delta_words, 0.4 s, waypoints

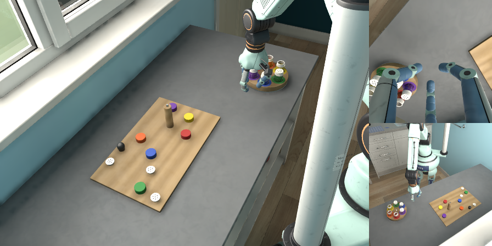R 185 751 899, -1 100 2, -99 -1 15, 39, tips 0 -27 147, 24 14 147, -24 14 147. Base. Camera 854, -5 72 69, 100 6 0

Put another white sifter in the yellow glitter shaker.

R left 79 down 10 near 68 tipnear 1 cw 13 open 1t500500500i500500500m500500500 B500500500
